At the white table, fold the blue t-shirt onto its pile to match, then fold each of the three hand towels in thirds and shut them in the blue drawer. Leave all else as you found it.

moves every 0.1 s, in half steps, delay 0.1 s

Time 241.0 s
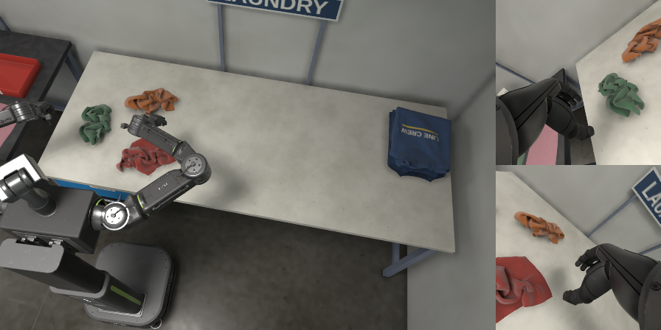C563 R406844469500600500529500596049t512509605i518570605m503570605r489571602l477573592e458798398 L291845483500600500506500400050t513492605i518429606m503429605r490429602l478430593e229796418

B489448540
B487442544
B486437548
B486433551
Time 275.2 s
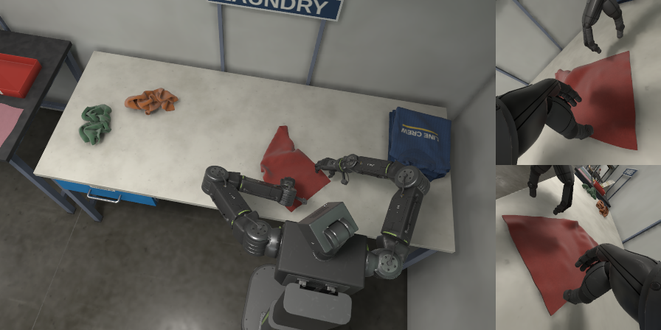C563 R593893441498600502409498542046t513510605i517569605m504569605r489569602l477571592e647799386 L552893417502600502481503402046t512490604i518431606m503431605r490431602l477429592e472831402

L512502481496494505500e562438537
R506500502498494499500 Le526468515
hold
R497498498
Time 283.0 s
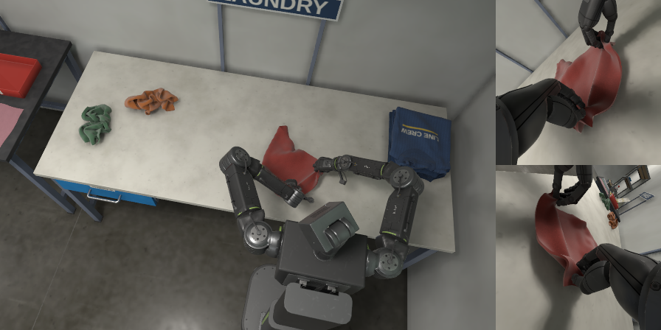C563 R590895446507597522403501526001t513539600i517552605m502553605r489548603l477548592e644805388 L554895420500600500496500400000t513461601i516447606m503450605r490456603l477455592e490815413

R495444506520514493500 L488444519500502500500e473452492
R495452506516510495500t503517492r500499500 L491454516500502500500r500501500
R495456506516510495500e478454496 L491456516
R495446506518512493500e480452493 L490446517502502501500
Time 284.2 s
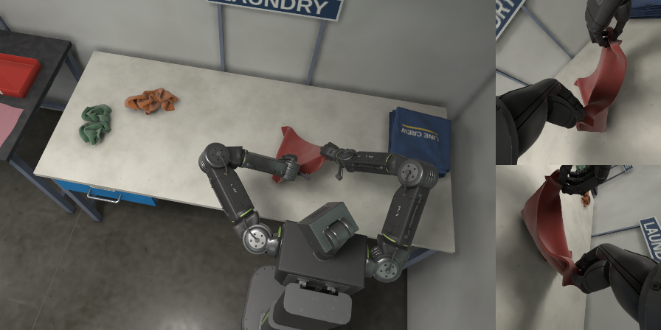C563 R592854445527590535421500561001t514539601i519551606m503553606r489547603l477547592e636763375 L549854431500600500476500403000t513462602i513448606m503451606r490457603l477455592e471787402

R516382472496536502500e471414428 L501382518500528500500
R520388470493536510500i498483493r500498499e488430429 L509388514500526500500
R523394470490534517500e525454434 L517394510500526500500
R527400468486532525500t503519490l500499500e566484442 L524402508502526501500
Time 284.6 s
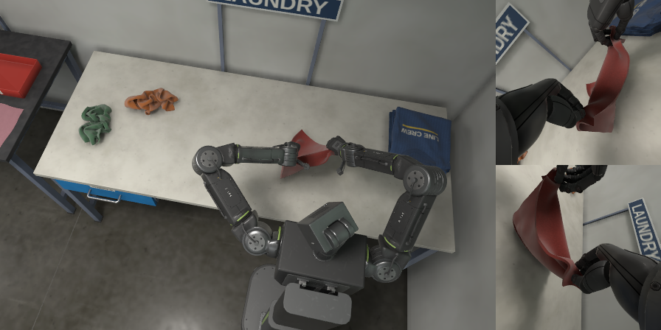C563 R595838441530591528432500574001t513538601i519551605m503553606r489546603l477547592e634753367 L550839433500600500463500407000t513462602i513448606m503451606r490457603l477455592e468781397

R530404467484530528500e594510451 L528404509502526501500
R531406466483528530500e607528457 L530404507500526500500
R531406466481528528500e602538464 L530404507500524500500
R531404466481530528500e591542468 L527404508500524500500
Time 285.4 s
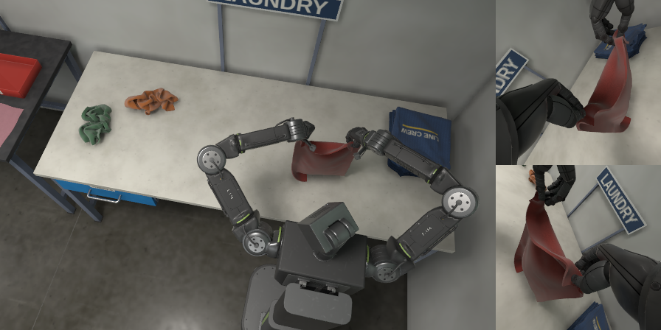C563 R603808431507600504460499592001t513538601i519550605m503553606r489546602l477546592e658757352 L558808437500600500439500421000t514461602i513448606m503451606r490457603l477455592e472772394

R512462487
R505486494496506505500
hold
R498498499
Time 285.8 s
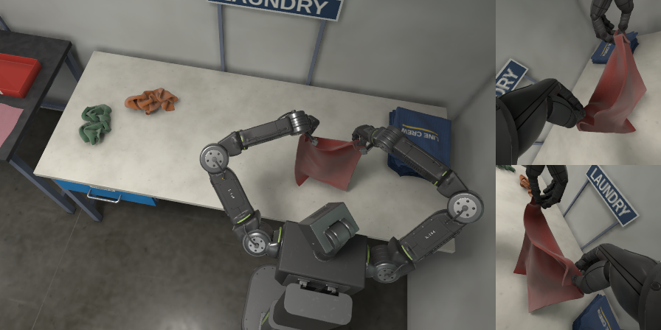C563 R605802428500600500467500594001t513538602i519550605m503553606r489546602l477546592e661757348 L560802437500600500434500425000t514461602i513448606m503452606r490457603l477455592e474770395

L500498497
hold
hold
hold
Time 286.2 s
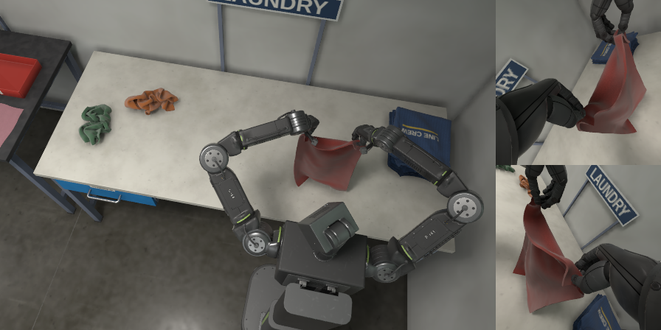C563 R605802429500600500467500594001t513538602i519550605m503553606r489546602l477546592e661757348 L560802437500600500434500425000t514461602i513448606m503452606r490457603l477455592e474770395

hold
B499498500
B494490501
B485477502
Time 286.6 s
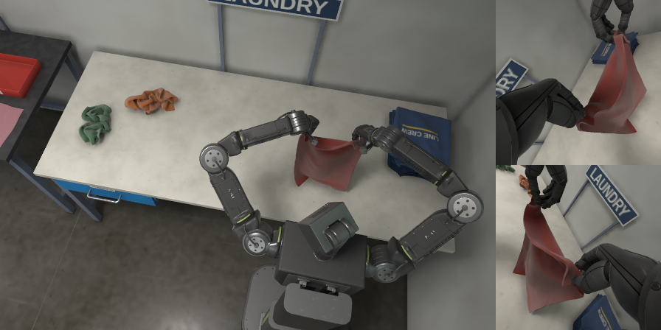C563 R605802429500600500467500594001t513538602i519550605m503553606r489546602l477546592e661757348 L560802437500600500434500424000t514461602i513448606m503452606r490457603l477455592e474770395

B477465504
B472457504
B471455504
B474460503
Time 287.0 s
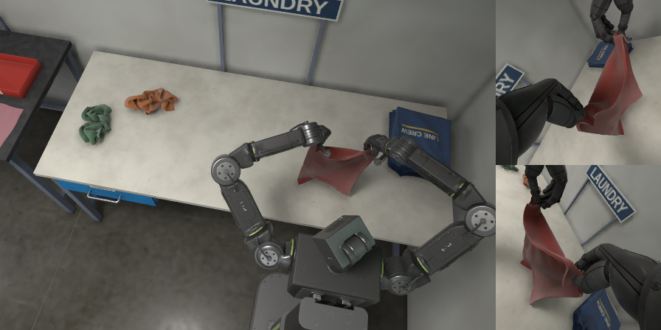C563 R617802416500600500466500594001t513538602i519550605m503553606r489546602l477546592e672757338 L572802424500600500435500424000t514461602i513448606m503452606r490457603l477455592e485769383

B482471503
B491486502
hold
hold
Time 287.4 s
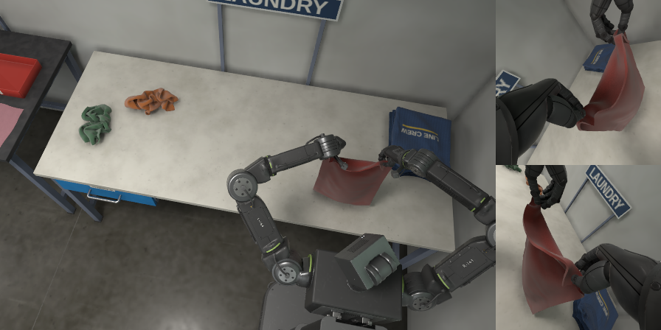C563 R626802407500600500466500594001t513538602i519550605m503553606r489546602l477546592e682757330 L581802415499600500436500423000t514461602i513448606m503452606r490457603l477455592e494770372

hold
hold
hold
hold
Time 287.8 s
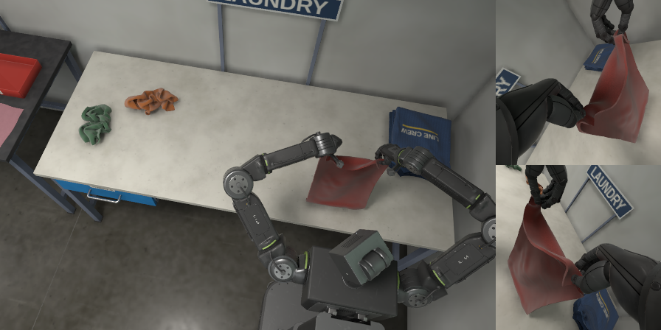C563 R624802409500600500466500594001t513538602i519550605m503553606r489546602l477546592e682757329 L579802417500600500436500423000t514461602i513448606m503452606r490457603l477455592e494770372

hold
hold
hold
hold
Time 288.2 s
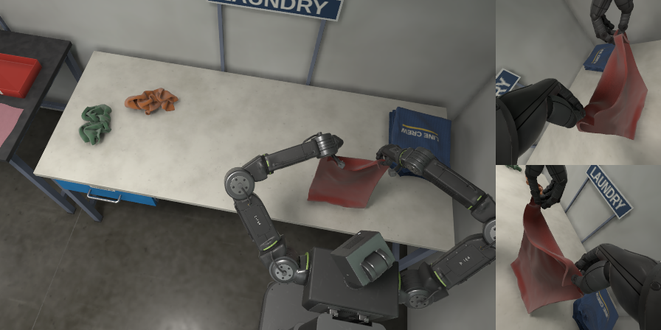C563 R624802409500600500466500594001t513538602i519550605m503553606r489546602l477546592e682757329 L579802417500600500436500423000t514461602i513448606m503452606r490457603l477455592e494770372

hold
hold
hold
hold
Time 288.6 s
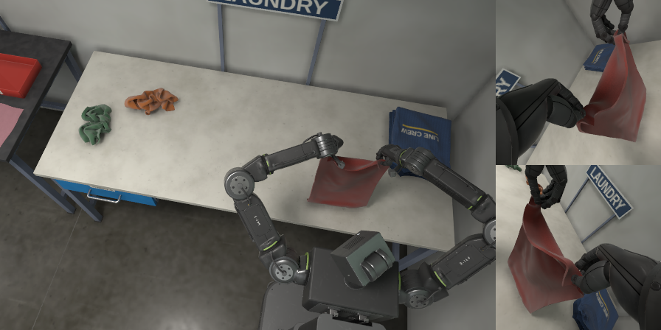C563 R624802408500600500466500594001t513538602i519550605m503553606r489546602l477546592e682757329 L579802416500600500436500423000t514461602i513448606m503452606r490457603l477455592e494770372

hold
R494508461494502498500e508504493 L493504462495498504500
R489518424486506495500e516506482 L485508426488496509500
R485526394482508494500e517500470 L478512396485494514500e483476470
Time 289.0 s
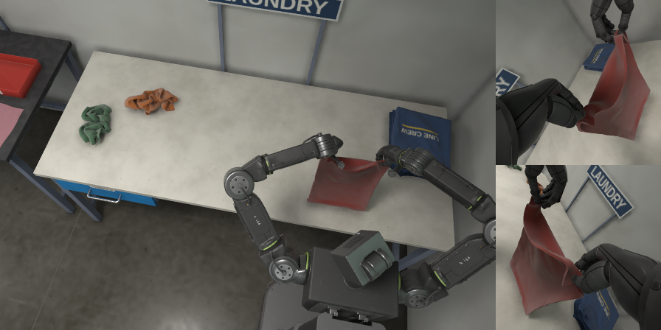C563 R624803406500600498466502594001t513538602i519550605m503553606r489546602l477546592e682757329 L579802414499600499436498423000t514461602i513448606m503452606r490457603l477455592e494770372

R481528381478510493500e518502473 L477512383482494514500e486464459
R481530378478510493500e518504476 L476514382481494516500e488452449
R481530381475510494500 L475516384481494516500e490458453
R481532381475510494500t503520489 L475516386481494516500e491466458
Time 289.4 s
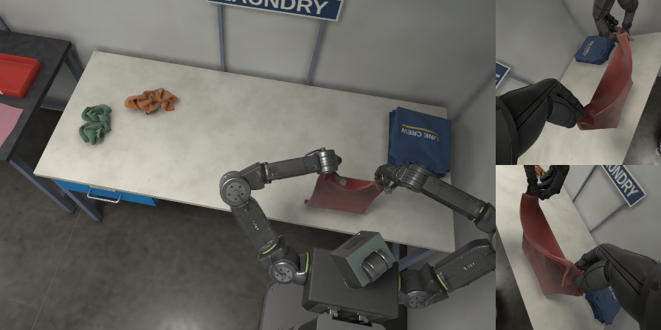C563 R621807388504599488471513595002t513537602i519550605m503553606r489546602l477546592e685757324 L575805396492599490439487422000t514462602i513448606m503452606r490457603l477455592e491765366

R482536387478508493500 L477520390481494516500
R486556415482506494500 L482542417484496511500
R494580448e508516516 L488570449
R497600478e513532540 L494592478
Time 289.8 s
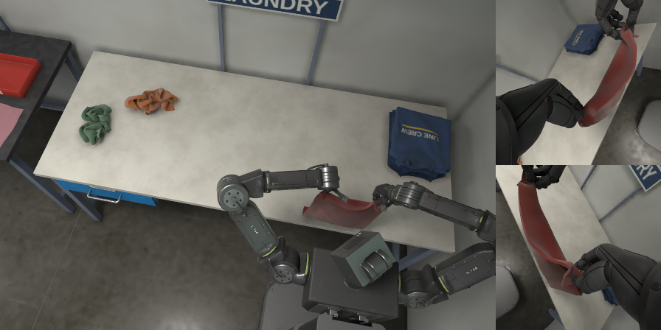C563 R619814371506597477476524594002t513537602i519550605m503553606r489546602l477546592e687757320 L572809380485597481443476422000t514462602i513448606m503452606r490457603l477455592e490761360

R499610492e510534547 L499602492
R499612494r500499500e504530548 L499604494t503480489
R499612492e497526548 L499604492
R498612489e493526552 L497602490
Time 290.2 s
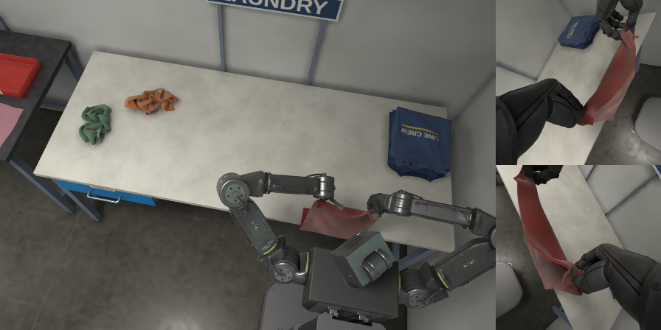C563 R619832370507596475477526594002t513537602i519550605m503553606r489545602l477546592e688761326 L572825379485597479443474422000t514462602i513448606m503452606r490457603l477455592e490764364

R498610493502500501500e490530557 L499602494e516536542
R501600508506500502500e497544558 L502596511505500496500
R506588525510500503500e509564554 L506590532508500493500
R510580537513500502500e519572549 L508582546512500491500
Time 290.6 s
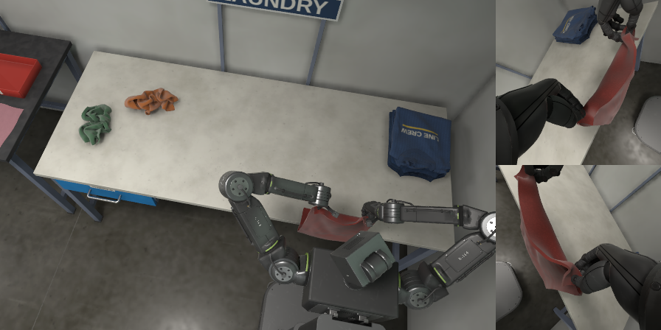C563 R619849370506597476476525594002t513537602i519550605m503553606r489545602l477546592e686766335 L572842380485597480443475422000t514462602i513448606m503452606r490457603l477455592e492769370

R511576543515500504500e523584542 L511580553513500490500
R511574543516500505500e522590537 L511578553514500491500
R511574543516500505500e522590531 L511578553514500491500
R512574544518500503500e524596525 L509578554514500491500e505576536
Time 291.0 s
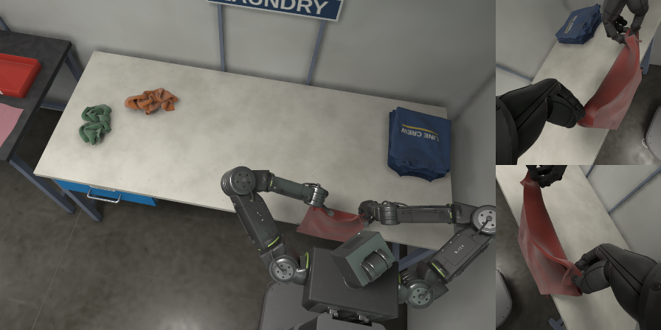C563 R620863378504599484475517596001t513537602i519550605m503553606r489545602l477546592e690782344 L574856389490599487442484420000t514462602i513448606m503452606r490457603l477455592e494778377

R511574546518502503500e520594520 L511580556514498491500e498586536
R511574546518502503500e514586518 L510580557514498491500e502586531
R513572547518502503500 L509580559516498489500e504578525
R513574547518500503500 L508580556516500489500e506568522
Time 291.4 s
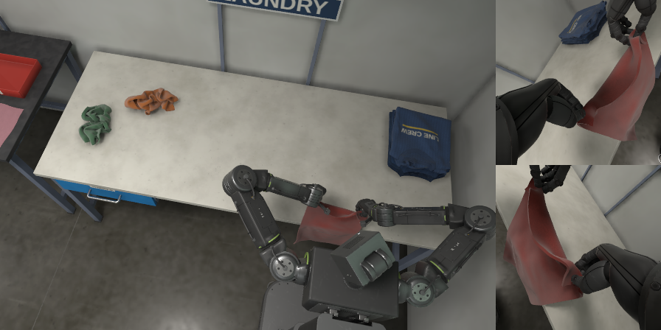C563 R622873385502600491476509597001t513538602i519550605m503553606r489545602l477546592e692793347 L575868397495600493441491419000t514462602i513448606m503452606r490457603l477455592e495788382

R513572547518500503500 L509578559516500489500e508568519
R515560556516500505500m501489495 L511566566514500491500
R517546568515502504500 L514554575512500491500
R518532576515502504500 L515544584512498491500
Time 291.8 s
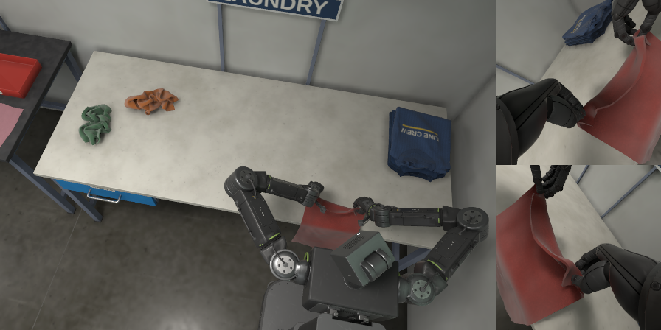C563 R623885393500600500475500597001t513538601i519550605m503553606r489545602l477546592e692803349 L577880407500600500441500419000t514461602i513448606m503452606r490457603l477455592e496799385

R517526580515502504500e489526514 L514540588512498491500
R519524582515500504500e488524516 L516538589513498492500
R521524583514500501500e484524518 L516538589513500492500e519526512
R521526583514500501500 L516538589513500492500
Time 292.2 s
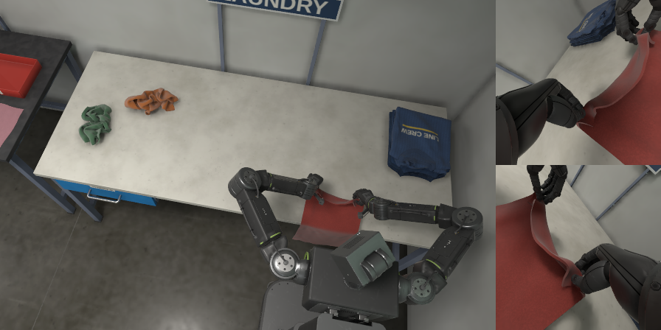C563 R626890406498600506476493597001t513538601i519550605m504553606r489545602l477546592e691808351 L580887421504600505441506419000t514461601i513448606m503452606r490457603l477455592e499805387

R521526583513500502500 L516538589512500491500
R519524582515502504500 L516536589512498491500
R519522582515502504500e478530519 L516534589513498492500
R519516579515502504500 L515526586513498492500
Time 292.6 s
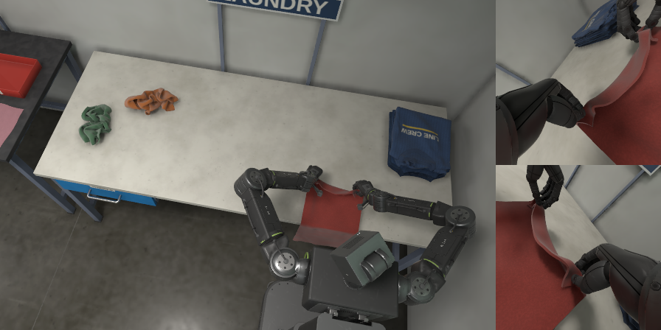C563 R628894419496599513476487596001t513538601i519550605m504553606r489545602l477546592e688813353 L582893435508599510442513420000t514461601i513448606m503452606r490457603l477455592e504811390

R518510576515504504500t503520490 L515516581513496492500
R517504575516504502500 L513506577513496492500
R518502573514504501500 L512502574513496492500
R518502573514504501500 L512502574513496492500
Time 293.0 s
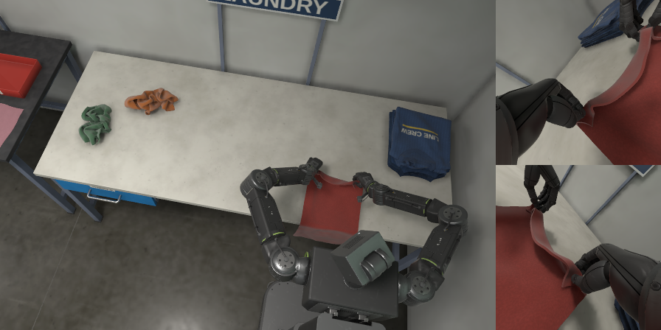C563 R631897432495598520477479595001t513538601i519550605m504553606r489545602l477546592e685817356 L585897448512598516443520420000t514461601i513448606m503452606r490457603l477455592e510817391

R518502573513506502500 L513502572513496492500e542532504
R516504572515506504500 L513502572512494491500e548532503
R516502572515506504500 L513502572512494491500e553530502
R516504572516504502500 L513502572512494491500e557536500
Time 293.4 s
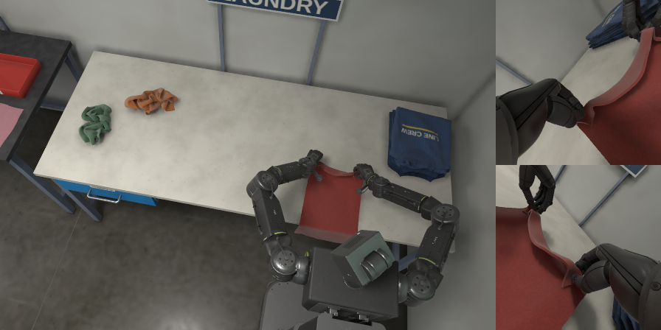C563 R633898444494596527480473594001t513539601i519551605m504553607r489545602l477546592e680821359 L587898460515596522446527421000t514461601i513448606m503452606r490457603l477455592e516822392

R517502568513504502500 L513502570513496492500
R511500548 L509498552
R507498528507502500500 L503498530
L499494512504498498500
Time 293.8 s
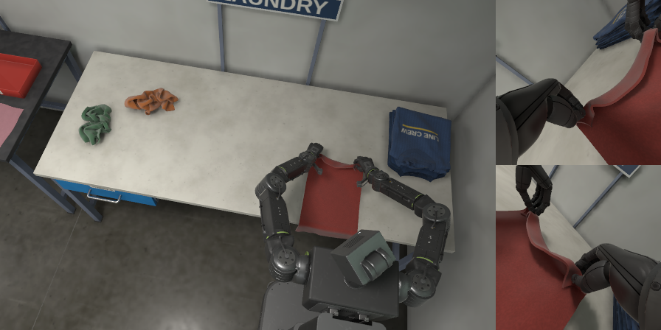C563 R635899454493594532481467593001t513539601i519551605m504553607r489545602l477546592e674827361 L589899471518594528448533421000t514461601i513448606m503452606r490457603l477455592e525827392

R502496501503502500500 L499496502
hold
hold
hold
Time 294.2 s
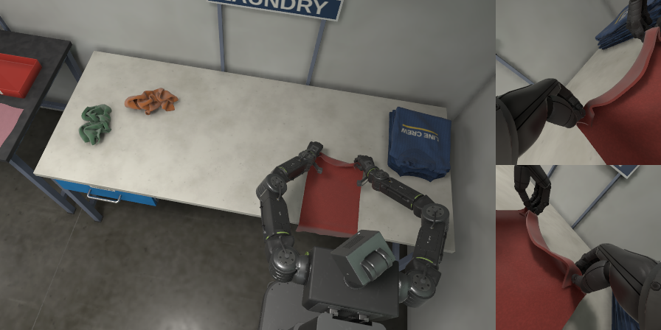C563 R635898455493594533482466592001t513539601i519551605m504553607r489545602l477546592e674827361 L589898471519594529449534421000t514461601i513448606m503452606r490457603l477455592e525828392

hold
hold
hold
hold
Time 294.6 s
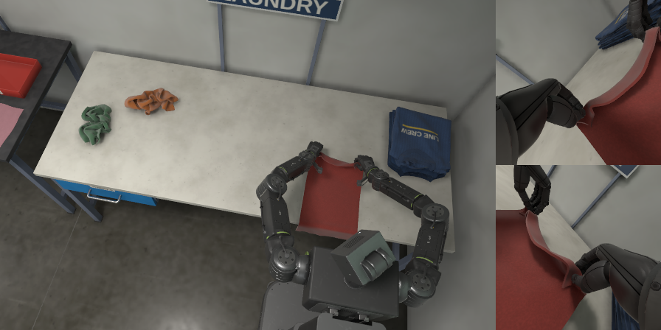C563 R636898455493594533482466592001t513539601i519551605m504553607r489545602l477546592e674827361 L589898471519594529449534421000t514461601i513448606m503452606r490457603l477455592e525828392

B502500500
B509500500
B521500500
B531500500
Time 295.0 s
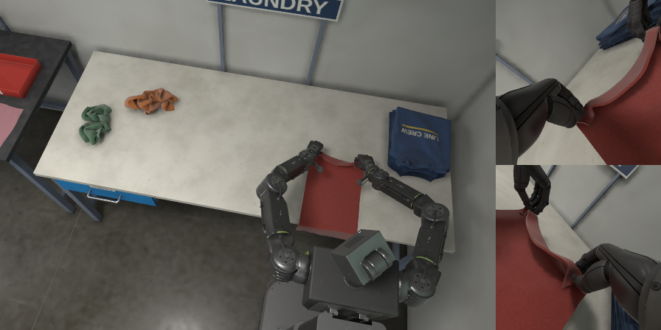C563 R636898456493594534482466592001t513539601i519551605m504553607r489545602l477546592e674827363 L589898473519594529449535421000t514461601i513448606m503452606r490457603l477455592e525828393

B534500500
B528500500
B517500500
hold
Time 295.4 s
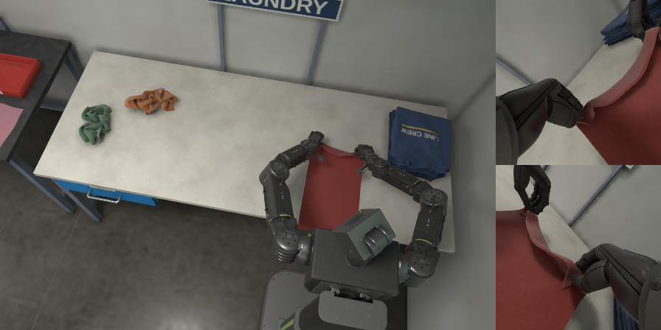C563 R639900471493594533482467593001t513539601i519551605m504553607r489545603l477546592e677827375 L592900487518594528449534421000t514461601i513448606m503452606r490457603l477455592e528828405

hold
hold
hold
hold
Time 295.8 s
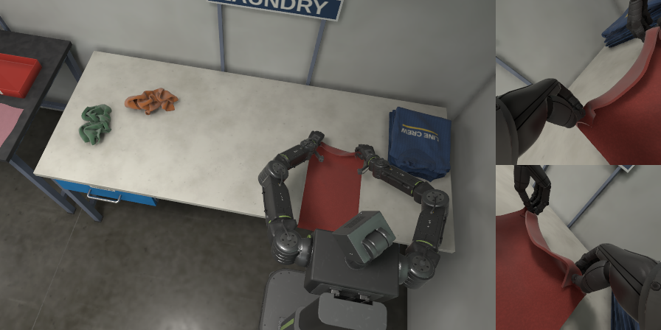C563 R638898469493594534482466592001t513539601i519551605m504553607r489545603l477546592e678827376 L592898485519594529449535421000t514461601i513448606m503452606r490457603l477455592e527828407

hold
hold
hold
hold
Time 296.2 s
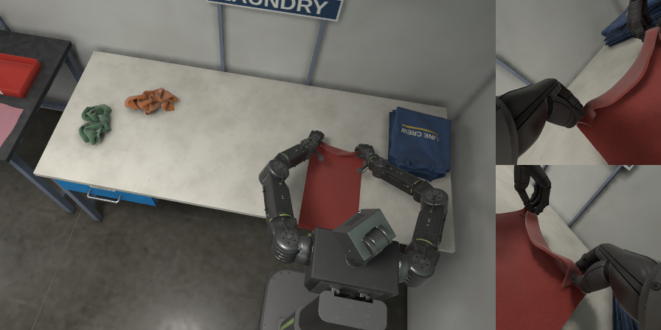C563 R638898470493594533482466592001t513539601i519551605m504553607r489545603l477546592e677827376 L592898486519594529449534421000t514461601i513448606m503452606r490457603l477455592e528828407

hold
hold
hold
hold
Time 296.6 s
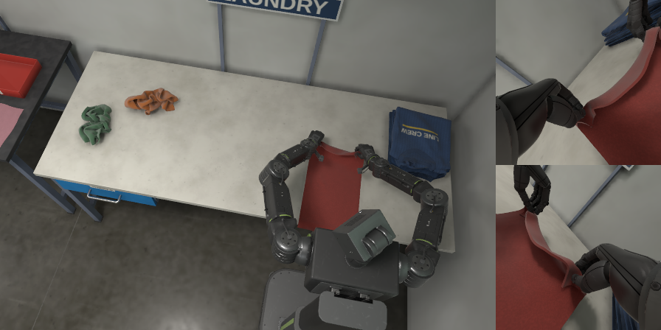C563 R638898470493594533482466592001t513539601i519551605m504553607r489545603l477546592e677827376 L592898486519594529449534421000t514461601i513448606m503452606r490457603l477455592e528828407

R496488485498500499500 L496484479499500502500
R493480472496498499500 L493472462495502504500
R490474463491498498500 L490462450494502505500
R490472460491496498500 L487462443491502506500
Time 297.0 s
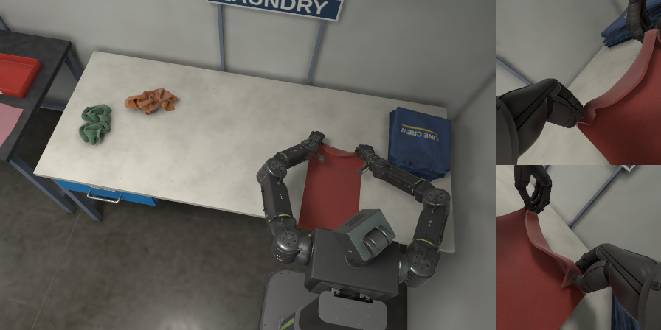C563 R638897468494594532482467593001t513539601i519551605m504553607r489545603l477546592e678826376 L592896483518594528448533421000t514461601i513448606m503452606r490457603l477455592e526826407

R489476457490496497500 L485468439491504506500
R491482456490496497500 L485476436491504506500
R492484454490496497500 L488480436491504506500
R490484453490496497500 L488482436491504506500
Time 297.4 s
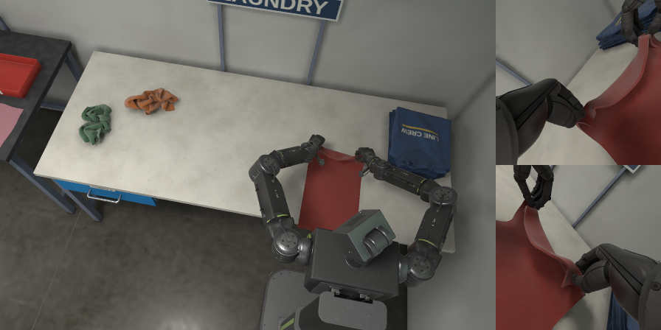C563 R636893461494596527479472594001t513539601i519551605m504553607r489545603l477546592e682820375 L590891474515596523446528421000t514461601i513448606m503452606r490457603l477455592e518819407

R490484453488496499500 L488482436490504507500e477460498
R489486452488496499500e507460498 L488486436490506507500e481458498
R489494452490494497500 L488494436491506506500e482466497
R490502450490494497500 L487502438491506506500e479480494
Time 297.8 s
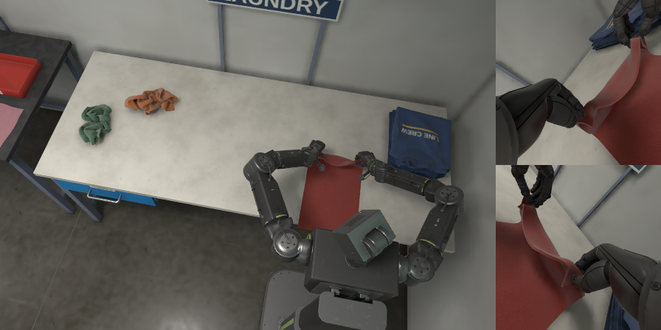C563 R635891454495598521477478595001t513538602i519551605m504553607r489545602l477546592e684814374 L588889464513597518443522421000t514461601i513448606m503452606r490457603l477455592e513813406

R488508449491494498500 L485510436491506506500e478492493
R489510447491494498500 L487512438491506506500e484494495
R489512447491494498500 L488514436494506505500e482496494
R489512447491494498500 L489516437494506505500
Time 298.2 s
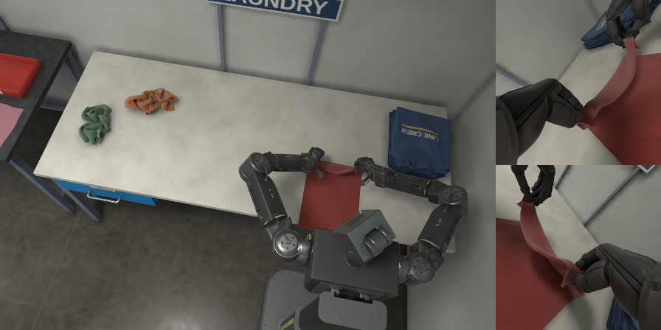C563 R633892446496599517474483595001t513538602i519551605m504553606r489545602l477546592e686811372 L586890455510599514440517422000t514461601i513448606m503452606r490457603l477455592e509811405

R490518453491494498500 L489522442494506505500
R491524456492494497500r500499500 L489528447494506505500
R491528458494494498500 L490532450494506505500
R492528461494496498500i498483493 L490534453495504504500
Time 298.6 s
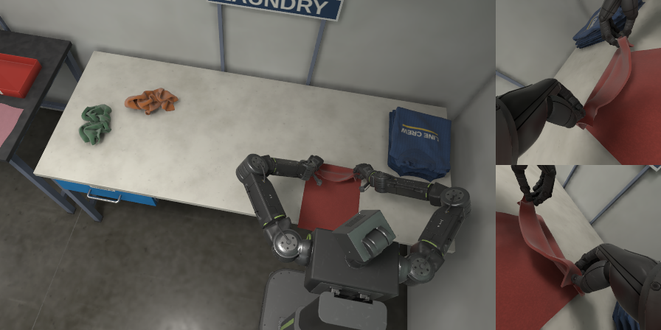C563 R632896438497599512470487595001t514538602i519551605m504553606r489545602l477546592e688811371 L584894445508599510437513423000t514461601i513448606m503452606r490457603l477455592e506811404

R492528461494496498500 L490534453495504504500
R492528461494496498500 L490536453495504504500
R494530465496496499500t502520489 L491534458496504502500
R496530472497496500500 L494534465496504502500
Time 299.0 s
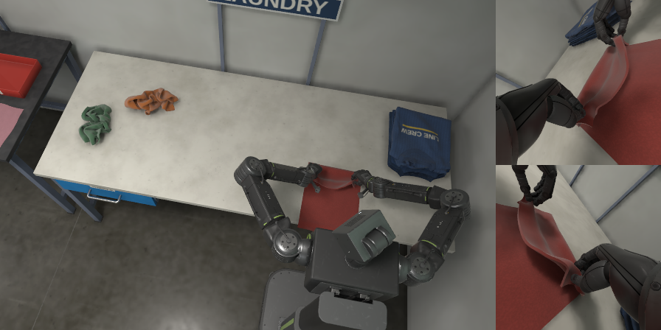C563 R631900432497600509468491594001t514538602i520550605m504553606r489544602l477546592e689814370 L583900438506600507435510424000t514461601i513448606m503452606r490457603l477455592e504815403

R495530476497496500500 L494532471499504502500
R494530478500496500500 L494532471500504500500
R496530479500496500500 L494532471500504500500e498522496
R496528479500496500500 L495532474500504500500
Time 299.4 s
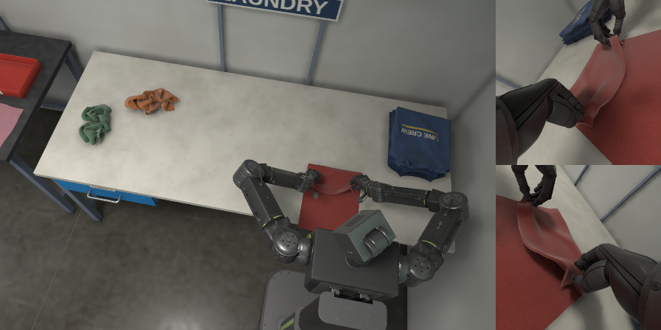C563 R630905428497600508466492594001t514538602i520550605m504553606r489544602l477546592e689818369 L582905434506600506434509426000t514461601i513448606m503452606r490457603l477455592e503819402

R498520483500496500500 L497522480500504500500
hold
hold
L498500496
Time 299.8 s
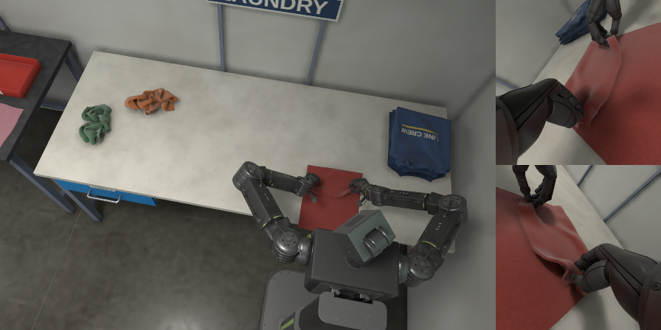C563 R630909426497600508464492593001t514538602i520550605m504553606r489544602l477546592e690821368 L581909431506600506432509427000t514461601i513448606m503452605r490457603l477455592e503822401

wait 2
R501498496t501518491i496485494 L498498496t502483491i503519493m500508496
R502498494t500507497i497492497m500493497r500504500l500503500 L496498495t500493498i503514496m500504498r500496500l500497500
R502496491t499490502i498502500m500501499r500510500l500507500e499496502 L495496494t499510502i504501498m500495499r499487501l500492500
R503496490t499489503i500501500m500499499r500507500l500506500e503492500 L494496491t498510503i504501499m501498500r500493499
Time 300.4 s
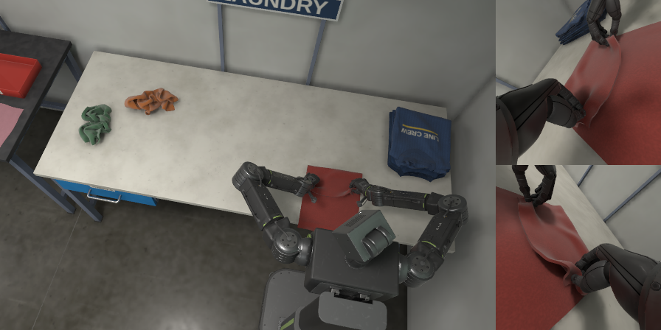C563 R630909426497600508464492593001t513538602i518551606m503553606r489545602l477547592e690821368 L581909431506600506432509427000t514462602i513448606m503452605r490456603l477455592e502822401

R503496490t500483502i499506499m500505499r500510500l500509500 L494496491t497517502i503495499m501493499r500493499l500491500
R504496488t500491502i500502500m500501500r500502500l500504500 L493496490t499508501i501497500m500497500r500498499l500495500
R503494490t500492500i500506500m500506500r500506500l500508500 L493494492t500509500i500493500m500493500r500492500l500493500
R503492490t500498500i500502500m500502500r500502500l500503500 L493492492t500502500i500497501m500498501r500496500l500497500
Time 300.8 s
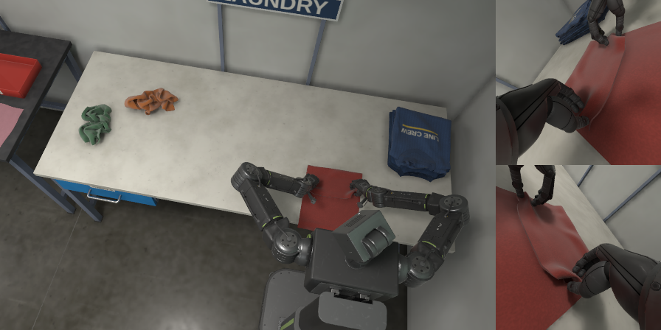C563 R630908425497600508464492593020t513523605i518555605m503555605r489555602l477556592e691820367 L580908429506600506432509427018t512476604i518446605m504445605r489447602l477445592e501822401

R503490490t500494500i500507500m500507500r500508500l500508500 L493490492t500506500i500493500m500493500r500492500l500492500
R503490490t500499500i500502500m500501500r500502500l500502500 L493490492t500502500i500498500m500498500r500498500l500497500
R503488490t500494500i500506500m500506500r500506500l500506500 L493488492t500507500i500493500m500493500r500493500l500493500
R503486490t500499500i500501500m500501500r500501500l500501500 L494486491t500502500i500498500m500498500r500498500l500498500
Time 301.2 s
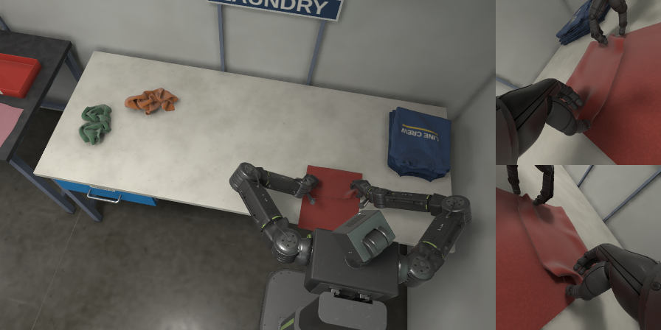C563 R631907423497600508464491593030t513518605i518560605m503561605r489561602l477563592e692820366 L579907428506600506432509427028t512481604i518440605m503440605r489439602l477438592e500821400

R503478490t500493500i500506500m500507500r500506500l500506500 L494478491t500507500i500493500m500493500r500493500l500493499
R503470492t500498500i500502500m500501500r500502500l500501500 L495470494t500502500i500498500m500498500r500498500l500498499
R502462494t500494500i500506500m500506500r500506500l500506500 L496464495t500507500i500493500m500494500r500494500l500494500
R500462493502500501500t500499500i500502500m500501500r500502500l500502500 L498462493501498498500t500502500i500498500m500499500r500499500l500498500
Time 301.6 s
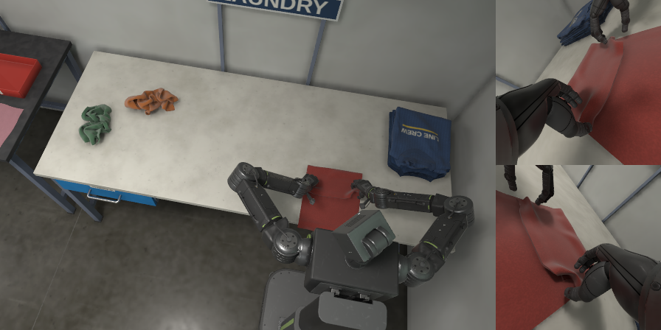C563 R631903422497600508464491593039t512513605i518565605m503565605r489566602l476567592e694816365 L578903427506600506432509427040t512487604i518434605m503434605r489434602l477432592e498818399

R495468484512506501500t500494500i500506500m500506500r500506500l500506500 L498468486509494494500t500507500i500494500m500494500r500494500l500494500
R489476472522512504500t500498500i500501500m500502500r500501500l501501500 L500474477520488487500t500502500i500499500m500498500r500498500l500499500
R486482462531518506500t500494500i500506500m500506500r500506500l501504499 L500482470526484482500t500505500i500495500m500494500r500495500l501498500e470548473
R484484458537520508500t500498500i500502500m500502500r500502500l500501499 L500484467531480478500t500502500i500498500m500498500r500498500l501499500
